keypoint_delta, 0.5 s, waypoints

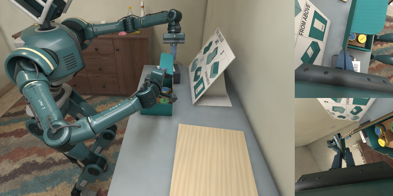R 54 411 758, 34 4 94, -19 98 3, 12. L 121 453 994, -4 90 -44, -99 1 12, 2. Base. Camera 632, -2 58 81, 100 4 0

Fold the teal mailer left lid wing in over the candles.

R503530499491487502510479500 L501500500503500499494501500 B500500500
